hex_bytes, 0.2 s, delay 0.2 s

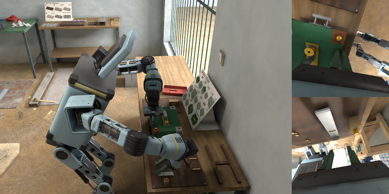R 66 1022 944, -75 66 -5, 7 1 -100, 42. L 44 970 1262, 1 100 0, -100 1 -7, 8. Base. Camera 1089, 0 52 85, 100 0 0

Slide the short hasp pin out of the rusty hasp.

8008008008008008009D68297FB7F4800800800FFF800800800
